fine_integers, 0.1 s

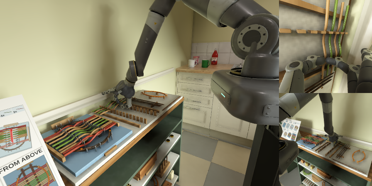R 623 -301 43, 50 -26 -83, 77 -30 56, 0, tips 0 -13 158, 30 113 166, 0 11 160, -30 111 167. Base. Camera 309 518 390, 20 -93 -31, -98 -20 -4
62269,-30131,4348,21555,14423,3783,20,0,-1280,15817,3034,11339,16609,0,1071,15988,-3034,11125,16707,0,0,0

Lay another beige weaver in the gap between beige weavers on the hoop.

62239,-30120,5735,21544,14422,3780,0,0,-929,15567,3034,10938,16860,0,470,15738,-3034,10731,16952,0,-1,1
